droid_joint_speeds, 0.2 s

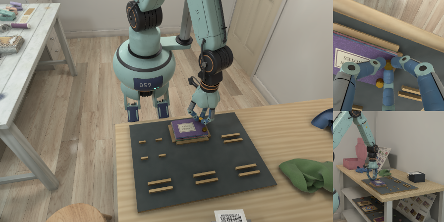R joints -21 23 117 -6 31 -54, 379 156 55, 0 0 -100, 17 99 0, 11, tips 0 -14 146, 12 6 147, -12 7 146. Torso joints 260. Base. Camera 848 -93 615, -68 16 -72, 19 98 4

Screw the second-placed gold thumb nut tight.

[0.01, 0.00, 0.00, 0.01, 0.00, 2.22, 1.00, 0.000, 0.000, 0.000, 0.000, 0.000, 0.000, 0.000, 0.000, 0.000, 0.000, 0.000, 0.000, 0.00]
